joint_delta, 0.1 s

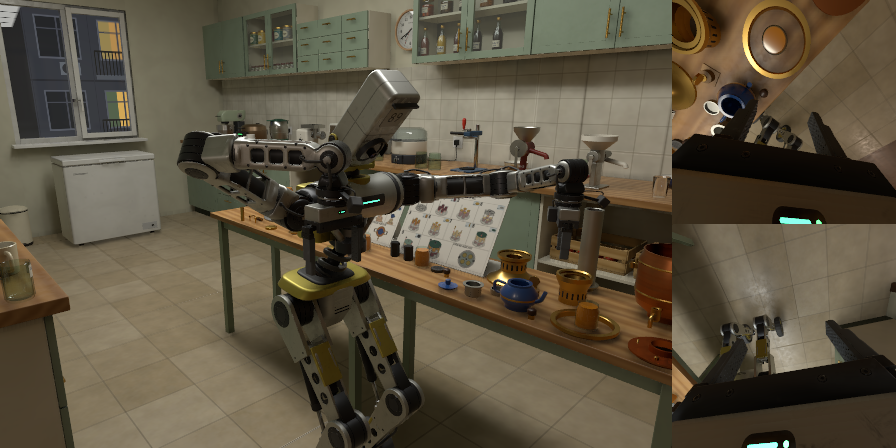R joints -7 122 23 116 125 -89 34, 334 -322 301, 0 0 -100, 0 -100 0, 110. L joints 92 50 -76 79 -91 106 59, 505 323 227, 0 0 -100, 50 -87 0, 71. Torso joints 330. Base. Camera 1032 -920 616, -73 63 -25, 66 75 -1

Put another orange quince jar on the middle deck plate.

R501500500500500500500500 L501500500498500500498500
